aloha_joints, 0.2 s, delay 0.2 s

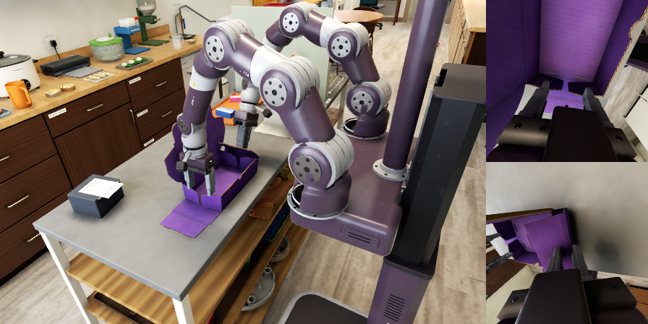R joints 4 29 30 90 40 40 -38, 457 -124 92, -1 42 -91, 1 -91 -42, 22. L joints -8 31 26 95 0 28 -80, 448 134 74, 0 0 -100, -100 -4 0, 66. Torso joints 760. Base. Camera -114 739 673, 47 -71 -53, -85 -53 -5
[-0.141, 0.534, 0.449, 1.663, -0.003, 0.493, -1.390, 0.71, 0.068, 0.514, 0.526, 1.570, 0.701, 0.698, -0.664, 0.23, 0.760, 0.000, 0.000, 0.000]

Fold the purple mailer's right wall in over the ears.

[-0.138, 0.547, 0.452, 1.657, 0.004, 0.490, -1.399, 0.71, 0.066, 0.565, 0.553, 1.533, 0.767, 0.691, -0.728, 0.74, 0.759, 0.000, 0.000, 0.000]
